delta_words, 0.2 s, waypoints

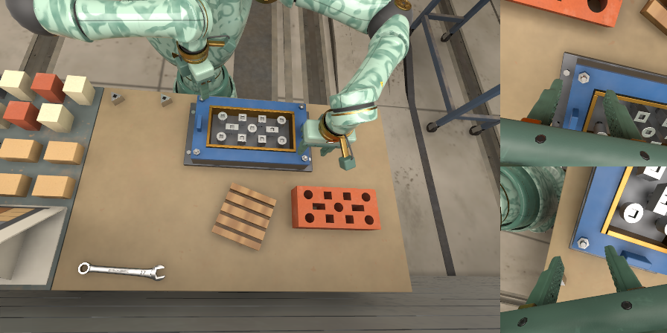R -84 562 422, 0 100 0, 50 0 -87, 53. L 226 561 239, -1 100 -1, -100 -1 2, 53. Base. Camera 691, 10 94 32, 99 -10 0

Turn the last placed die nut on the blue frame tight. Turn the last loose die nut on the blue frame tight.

R right 1 up 56 away 1 tipaway 0 open 9 L right 1 up 55 away 1 tipaway 0 open 11 B500500500
